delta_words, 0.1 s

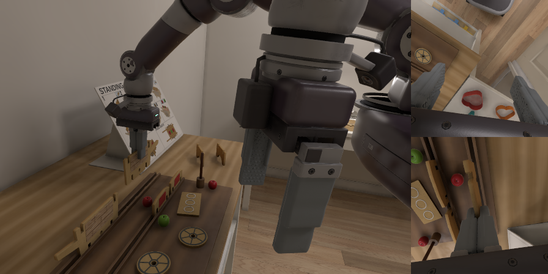R -154 295 678, 0 100 0, -97 0 25, 5. L 73 147 241, -5 100 3, 17 4 -99, 94. Base. Camera 432, 2 33 94, 100 -7 0

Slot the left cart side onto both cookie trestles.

R up 1 near 2 close 1 L right 1 near 2 B502489497
